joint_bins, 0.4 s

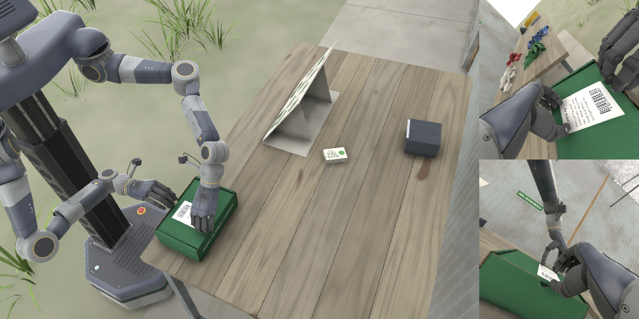R joints 39 33 -127 98 -68 -85 105, 442 -1 927, 82 8 -56, 57 -1 82, 22, tips 14 26 124, 21 63 125, 4 63 125, -12 64 121, -28 66 109. L joints 15 80 -98 52 -61 54 120, 574 -9 914, 0 -1 -100, -10 100 -1, 41, tips 15 -19 124, 21 -75 125, 4 -75 125, -13 -76 121, -27 -78 109. Torso joints 618. Base. Camera 1035 -457 1922, -36 54 -76, 88 46 -9

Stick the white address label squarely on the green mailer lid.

128 128 128 128 128 128 128 48 128 131 128 128 128 128 128 128 128 128 128 128 128 128 128 128 128 128 128 128 128 128 108 127 128 129 128 128 128 128 128 128 128 128 128 128 128 128 128 128 128 128
